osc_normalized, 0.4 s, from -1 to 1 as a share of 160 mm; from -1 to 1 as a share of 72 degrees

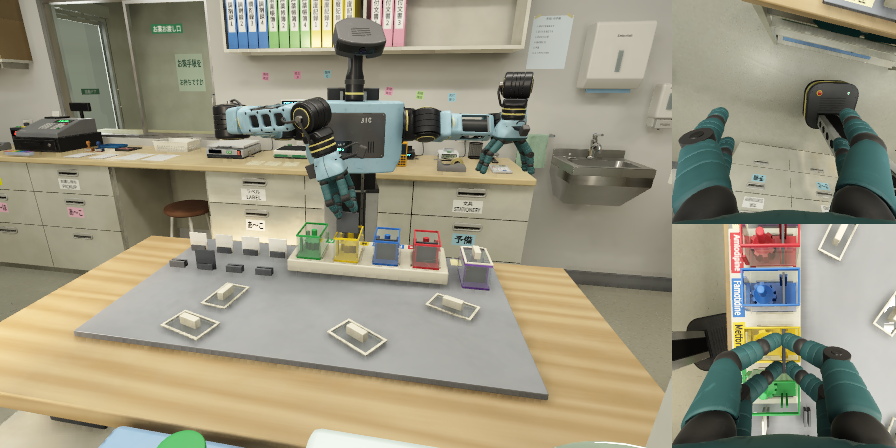R 544 -31 1016, 7 35 -94, 98 -18 0, 0, tips 18 -8 129, 19 4 129, -19 8 131, -19 -8 131. L 301 421 1064, 0 0 -100, 0 -100 0, 112, tips 19 66 131, 19 -66 131, -19 -66 131, -19 66 131. Base. Camera 1382 -48 1281, -94 -1 -34, -1 100 0

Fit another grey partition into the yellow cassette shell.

[0.004, -0.008, -0.034, 0.013, -0.002, 0.000, 1.00, 0.000, -0.047, 0.026, 0.000, 0.071, 0.040, 0.000, 0.071, 0.037, 0.000, -0.075, 0.036, 0.000, 0.000, 0.000, 0.000, 0.000, 0.000, -1.00, 0.000, 0.000, 0.000, 0.000, 0.000, 0.000, 0.000, 0.000, 0.000, 0.000, 0.000, 0.000, 0.000, 0.000, 0.000]
